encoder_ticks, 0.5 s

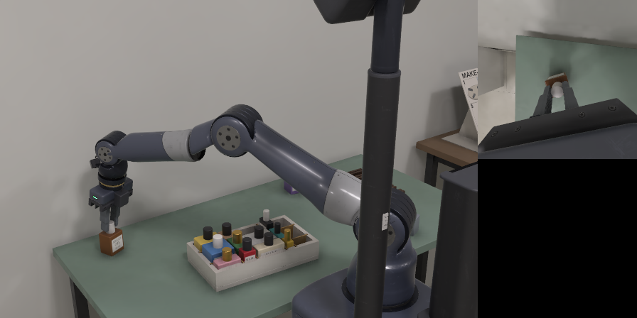R joints -34 69 31 -2 69 11, 647 382 82, 18 7 -98, 40 -92 1, 23. Torso joints 518. Base. Camera -799 908 899, 77 -49 -39, -55 -84 -2
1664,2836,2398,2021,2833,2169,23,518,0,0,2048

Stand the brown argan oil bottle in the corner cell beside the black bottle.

1683,2712,2505,2021,2849,2180,0,518,0,0,2048
